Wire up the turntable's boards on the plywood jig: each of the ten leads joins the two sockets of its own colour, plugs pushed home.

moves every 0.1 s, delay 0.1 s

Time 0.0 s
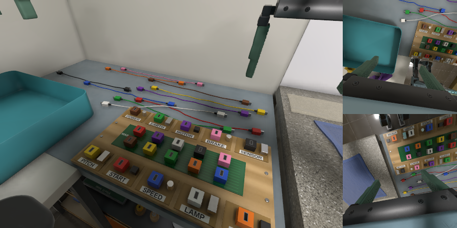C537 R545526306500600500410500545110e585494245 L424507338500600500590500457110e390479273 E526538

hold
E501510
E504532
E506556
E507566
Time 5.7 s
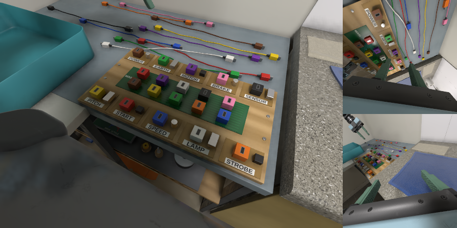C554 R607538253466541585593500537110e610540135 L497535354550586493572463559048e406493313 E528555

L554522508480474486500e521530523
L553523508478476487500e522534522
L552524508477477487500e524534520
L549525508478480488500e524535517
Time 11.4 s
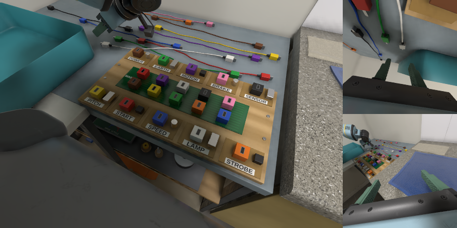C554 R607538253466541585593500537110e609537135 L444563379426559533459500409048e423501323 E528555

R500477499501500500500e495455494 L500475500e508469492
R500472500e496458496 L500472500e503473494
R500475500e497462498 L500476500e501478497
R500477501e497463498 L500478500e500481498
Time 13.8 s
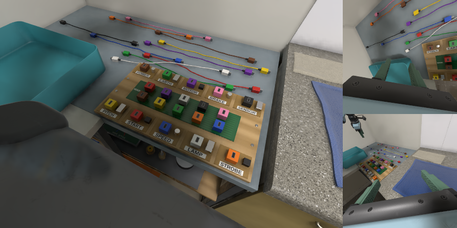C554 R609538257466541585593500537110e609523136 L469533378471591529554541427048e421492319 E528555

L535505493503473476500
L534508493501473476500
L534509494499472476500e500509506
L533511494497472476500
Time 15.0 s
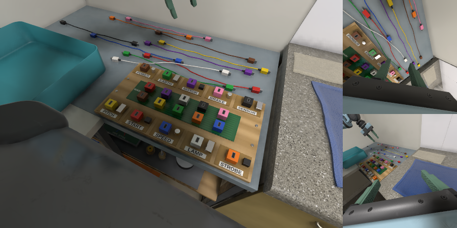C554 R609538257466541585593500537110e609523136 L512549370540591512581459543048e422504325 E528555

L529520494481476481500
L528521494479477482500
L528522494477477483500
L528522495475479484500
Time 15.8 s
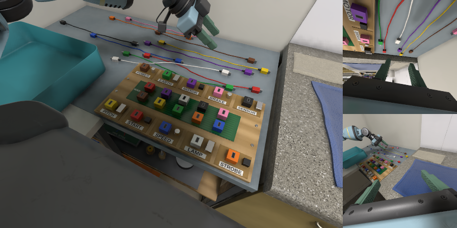C554 R609538257466541585593500537110e609523136 L535567366575566497518484597048e425520331 E528555

L521528496492495495500
L513521498497499498500
L506513499
L502506499
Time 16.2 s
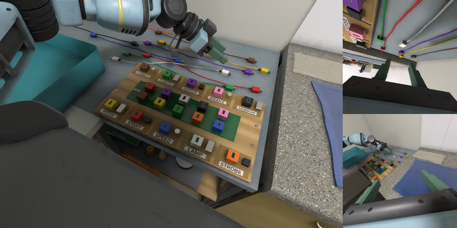C554 R609538257466541585593500537110e609523136 L544579364581558494507501600048e431530333 E528555

hold
hold
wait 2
L498499501
L497498502501500501500
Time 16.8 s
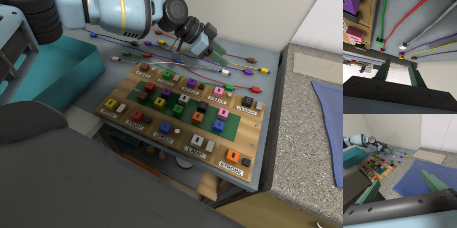C554 R609538257466541585593500537110e609523136 L544580364581558494507500600048e431530333 E528555

L495496504
L493494505502499501500
L491492507502499502500
L490491508502499502500
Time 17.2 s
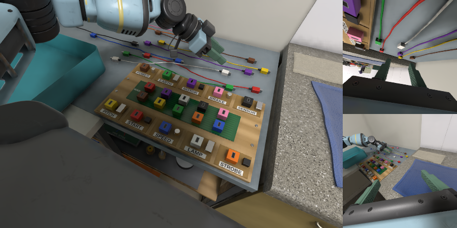C554 R609538257466541585593500537110e609523136 L542579365580559496506498600048e430529333 E528555

L487490510503499503500
L484488511504499503500
L482486512503499503500
L480485513503498503500
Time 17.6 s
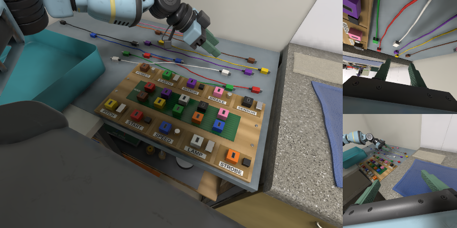C554 R609538257466541585593500537110e609523136 L535573370578563500505494600048e426523332 E528555

L478482515504498503500e489480494
L475480515504498504500
L472478515504497504500
L469478515504496504500
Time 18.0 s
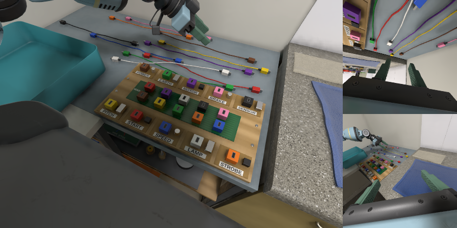C554 R609538257466541585593500537110e609523136 L525565377574567506502488599048e420515329 E528555

L468477515504496504500e484480490
L465475514504496504500e483478488
L463473513504496503500e481480487
L460474512503495503500e479483486
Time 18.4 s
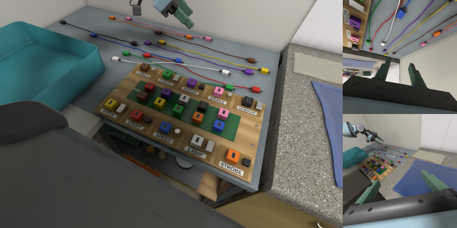C554 R609538257466541585593500537110e609523136 L513556382571570514498483598048e414509325 E528555

L459473511503495503500e479484485
L456473509503495503500e478485484
L455473507502495503500e477487482
L454473505501494502500e476489481
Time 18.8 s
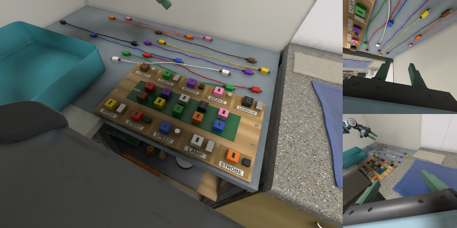C554 R609538257466541585593500537110e609523136 L495544387566571522491478597048e404502319 E528555

L453475503501494501500e475490480
L453476501501494501500e475492479
L453478498500494500500e475495479
L454481495499494499500e475499479
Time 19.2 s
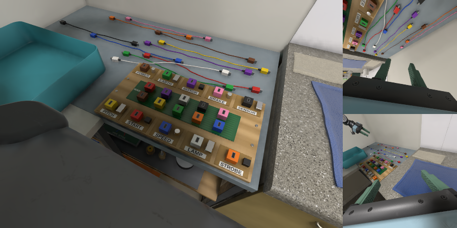C554 R609538257466541585593500537110e609523136 L474533389563572529483476596048e394498310 E528555

L455483493499495499500e475501479
L456486491498496498500e476503479
L459488489498496497500e477505480
L462492488497497497500e478509481
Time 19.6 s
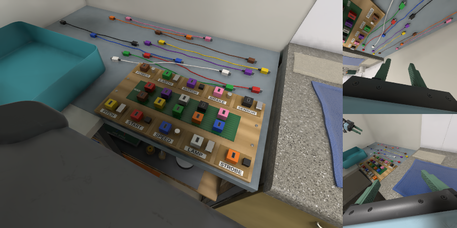C554 R609538257466541585593500537110e609523136 L452524385562571533474478594048e380499299 E528555

L465493487497498496500e479512483
L468496486497498496500e480514484
L472499484496499495500e481516485
L476501484496500495500e483517487
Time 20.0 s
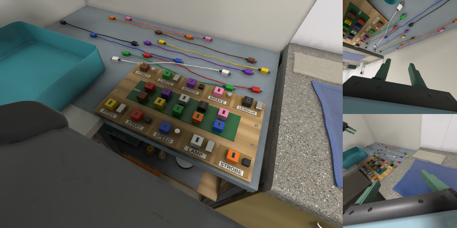C554 R609538257466541585593500537110e609523136 L437522379565568533470484594048e371505291 E528555

L480503484496502495500e486518490
L484504484496503495500e488520492
L488505484496504495500e489521493
L492505484496504495500
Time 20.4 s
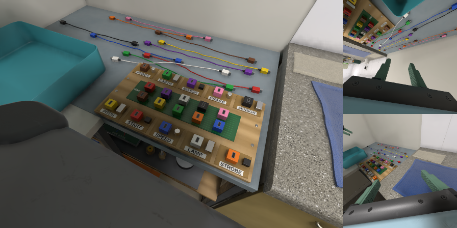C554 R609538257466541585593500538110e609523136 L428523372572564527471492595048e365514288 E528555

L496506485496505495500
L500506485496507495500e495521500
L503505485497508495500e497522504
L505505486497508496500e498520503
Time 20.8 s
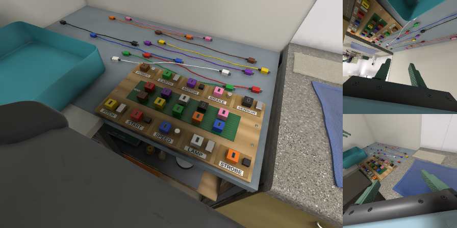C554 R609538257466541585593500537110e609523136 L427525366579559518479499598048e363523288 E528555

L507504486498508496500e500518507
L509503486498509497500e501518507
L511501487498509497500e503515509
L512501487499509498500e503512510
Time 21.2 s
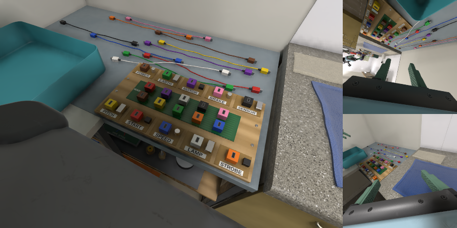C554 R609538257466541585593500537110e609523136 L429527360583555507489502599048e363528290 E528555

L513500487500510498500e504511511
L513498488500510499500
L513498488500510499500
L513497488500510499500
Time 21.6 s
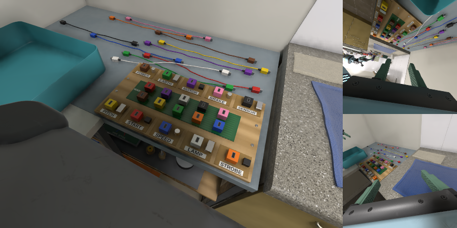C554 R609538257466541585593500537110e609523136 L435527355585553495504504600048e365533294 E528555

Re499500500 L512496489500509500500e507505511
L512496489501509501500e507503511
L512495489502509501500e507502511
L511496490501508501500e507501511
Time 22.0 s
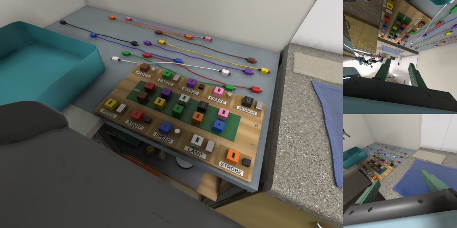C554 R609538257466541585593500537110e609523136 L440525350583553484518503598048e368536299 E528555

L509496490501507501500e506499509
Re499499500 L509496491502507502500e506498508
L508496492502507502500e506497508
L507495492502506501500e506498507
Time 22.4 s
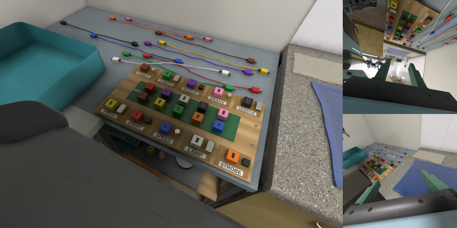C554 R609538257466541585593500537110e608523136 L444524346580555475529501596048e371536303 E528555

L507496493501505501500e505498507
L506496494501505502500e505498507
Re501504500 L505496494501504502500e505497505
L504498495501504501500e503498504
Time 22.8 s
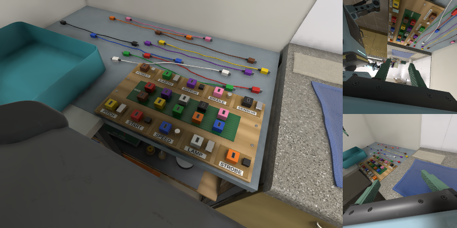C554 R609538257466541585593500537110e608523136 L447522343576557470537500593048e374535306 E528555

L503498496501503501500e502499504
L502498497501502501500e502499503
L501498498e501499502
L501499499501501500500e501499501
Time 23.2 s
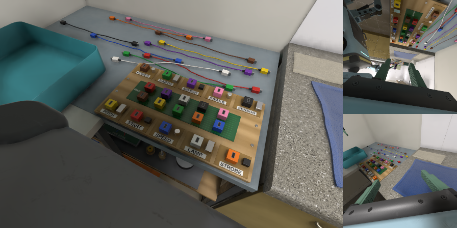C554 R609538257466541585593500538110e609523136 L449521341574559468541499591048e375534307 E528555

Le500499501
hold
hold
L507502501500500501500
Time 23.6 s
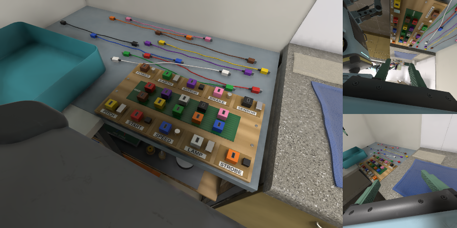C554 R609538257466541585593500537110e609523136 L449521341574559467542498591048e375534307 E528555

L516505504501500504500
L530512508505500512500
L542518511509500520500e535491531
Re500500501 L550522513512500525500e547486534
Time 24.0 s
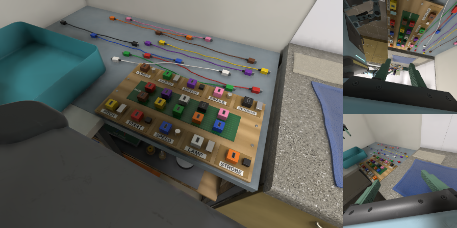C554 R609538257466541585593500537110e609523136 L458525343565569470542499591048e380534312 E528555

L552524514514500528500e557483534
L551525514514500529500e560476528
L551525513513500528500e557465518
L550526513512500524500e556463511
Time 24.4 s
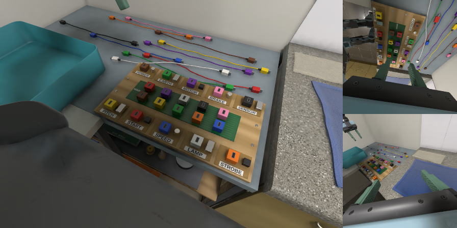C554 R609538257466541585593500537110e609523136 L483537350526596487543501590048e409521328 E528555

L550527513509500518500e555473507
L552531514502501503500e543492506
L554533515494501487500
L554535516488501477500
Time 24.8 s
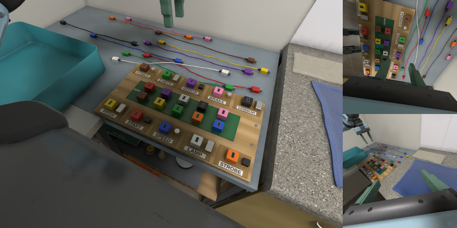C554 R609538257466541585593500537110e608523136 L505549356518598491544500590048e428517331 E528555

L554535515486501473500
L554535514486501472500
L552536513486500473500
L548537513487500474500
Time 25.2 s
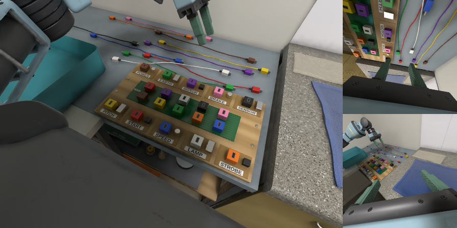C554 R609538257466541585593500537110e609523136 L528564362552581472545501589048e438534334 E528555

L542536512488500475500
L532532510491499481500
L522526507494499488500
L512518504
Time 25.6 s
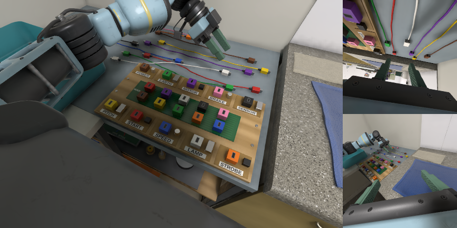C554 R609538257466541585593500537110e608523136 L543578366571560463546501589048e450549332 E528555

L505512502
L501506502
hold
hold
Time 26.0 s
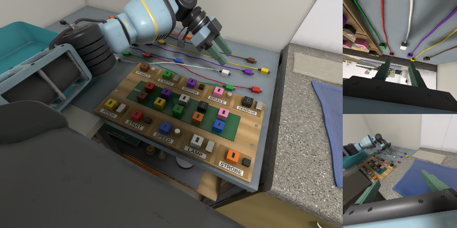C554 R609538257466541585593500537110e609523136 L544581367572559463545500589048e452551331 E528555

hold
L501504500500500500481
L502508499500499500500
L503512499
L503514499500498499500
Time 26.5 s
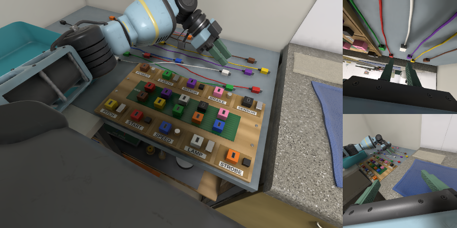C554 R609538257466541585593500537110e609523136 L545584366572559464544500590029e452552331 E528555

L504515499
L504515499500499500500
L504514499
L502513499
